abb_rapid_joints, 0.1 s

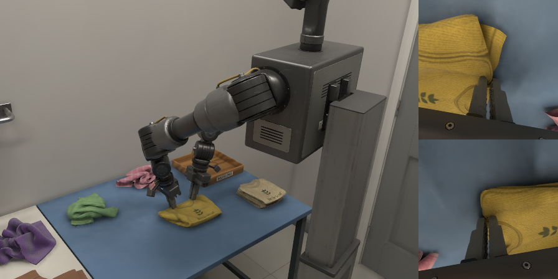R joints 58 6 -106 60 -43 -11 61, 499 -27 821, 5 26 -97, -98 19 0, 5. L joints 57 8 -99 50 -51 -3 28, 517 74 821, -5 -26 -97, 98 -19 0, 6. Torso joints 945. Base. Camera -455 1086 1755, 56 -71 -41, -77 -63 4
T_ROB_R: MoveAbsJ [58.1,6.2,-106.2,60.3,-43.4,-11.0,60.9], vmax, fine, tool0;
T_ROB_R: g_MoveTo 4.7;
T_ROB_L: MoveAbsJ [57.0,7.7,-98.7,49.7,-51.4,-3.0,28.0], vmax, fine, tool0;
T_ROB_L: g_MoveTo 6.2;
Set_torso [945.3];
Set_base [0.0,0.0,0.0];

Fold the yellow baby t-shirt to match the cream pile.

T_ROB_R: MoveAbsJ [57.9,6.4,-106.2,61.0,-43.4,-11.7,61.2], vmax, fine, tool0;
T_ROB_R: g_MoveTo 6.3;
T_ROB_L: MoveAbsJ [56.8,8.4,-98.5,51.1,-51.4,-3.8,28.4], vmax, fine, tool0;
T_ROB_L: g_MoveTo 1.2;
Set_base [0.1,0.0,0.0];
